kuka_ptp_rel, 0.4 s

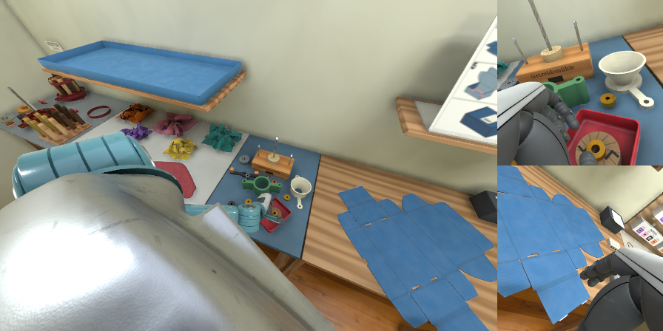R joints -13 42 9 116 36 -63 12, 385 -397 155, 0 0 -100, 100 0 0, 96, tips 15 -12 123, 21 106 124, 4 106 125. L joints -8 31 -37 112 -24 -63 107, 359 205 53, 30 -30 -91, -72 -69 0, 20, tips 17 -22 107, 17 -71 108, 6 -43 74. Torso joints 446. Base. Head 47 50. Camera 83 56 699, 44 47 -77, 73 -68 0

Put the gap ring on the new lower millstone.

R: PTP_REL {A1 0.05, A2 0.00, A3 -0.03, A4 -0.05, A5 0.01, A6 0.00, A7 -0.01}
L: PTP_REL {A1 0.80, A2 -2.00, A3 -0.50, A4 -4.05, A5 -1.47, A6 2.20, A7 0.73}
L: GRIP(20.4)
